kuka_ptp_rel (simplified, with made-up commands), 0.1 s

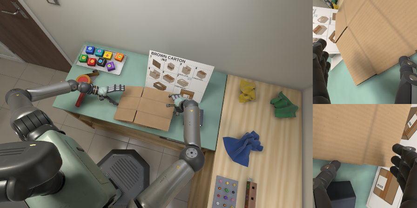R joints 81 9 -114 53 -40 23 91, 662 19 100, 6 46 -89, 59 70 40, 93, tips 0 -55 145, 23 56 147, 0 56 147, -23 56 147. L joints -22 62 -14 93 -21 29 64, 448 337 72, 58 -70 -43, -64 -7 -76, 126, tips 0 74 146, 23 -74 147, 0 -74 147, -23 -74 147. Torso joints 869. Base. Camera 291 -189 1224, 24 25 -94, 71 -71 0

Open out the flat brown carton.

R: PTP_REL {A1 0.21, A2 0.55, A3 0.26, A4 1.09, A5 0.18, A6 -0.63, A7 -0.12}
R: GRIP(76.0)
L: PTP_REL {A1 -0.15, A2 0.08, A3 0.10, A4 -0.06, A5 0.04, A6 0.17, A7 0.00}
L: GRIP(111.2)
